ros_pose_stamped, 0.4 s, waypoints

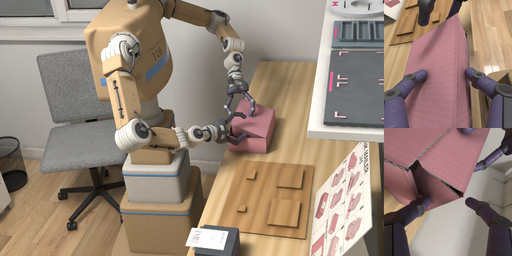R 425 -161 111, 69 68 -24, -7 40 92, 53, tips 0 -35 146, 0 35 147. L 404 -61 101, 14 -74 -66, -97 4 -25, 58, tips 0 34 146, 0 -41 147. Base. Camera 605 -1792 1140, -19 83 -53, 98 16 -11
right_pose: {position: {x: 0.4245, y: -0.1612, z: 0.1108}, orientation: {x: 0.179, y: 0.768, z: 0.519, w: 0.331}}
right_gripper: {position: 0.0534}
right_thumb: {thumb_x: 0.0000, thumb_y: -0.0347, thumb_z: 0.1458}
right_index: {index_x: 0.0000, index_y: 0.0353, index_z: 0.1469}
left_pose: {position: {x: 0.4043, y: -0.0607, z: 0.1015}, orientation: {x: 0.595, y: -0.691, z: 0.357, w: 0.203}}
left_gripper: {position: 0.0583}
left_thumb: {thumb_x: 0.0000, thumb_y: 0.0343, thumb_z: 0.1457}
left_index: {index_x: 0.0000, index_y: -0.0405, index_z: 0.1469}
base: {forward: 0.0000, left: 0.0000, turn_left: 0.000}

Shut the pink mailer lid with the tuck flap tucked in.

right_pose: {position: {x: 0.4242, y: -0.1607, z: 0.1073}, orientation: {x: 0.180, y: 0.768, z: 0.520, w: 0.329}}
right_gripper: {position: 0.0634}
right_thumb: {thumb_x: 0.0000, thumb_y: -0.0445, thumb_z: 0.1467}
right_index: {index_x: 0.0000, index_y: 0.0352, index_z: 0.1470}
left_pose: {position: {x: 0.3987, y: -0.0590, z: 0.1001}, orientation: {x: 0.600, y: -0.687, z: 0.353, w: 0.208}}
left_gripper: {position: 0.0419}
left_thumb: {thumb_x: 0.0000, thumb_y: 0.0360, thumb_z: 0.1460}
left_index: {index_x: 0.0000, index_y: -0.0355, index_z: 0.1468}
base: {forward: 0.0000, left: 0.0001, turn_left: 0.000}
